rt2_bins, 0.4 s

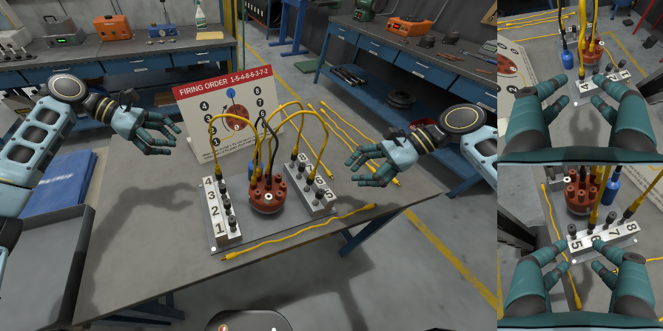R 462 -297 183, 0 68 -74, 100 0 0, 33, tips 19 -25 131, 19 25 131, -19 25 131, -19 -25 131. L 521 208 248, -1 -81 -59, -100 2 0, 34, tips 19 25 131, 19 -25 131, -19 -25 131, -19 25 131. Base. Head 0 49. Camera 132 0 591, 66 0 -75, 0 -100 0

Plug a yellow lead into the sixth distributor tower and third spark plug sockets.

0 138 107 114 78 126 151 179 128 128 128 128 128 128 128 128 128 128 128 128 98 129 126 161 126 132 177 128 128 128 128 128 128 128 128 128 128 128 128 128 128 128 128 128
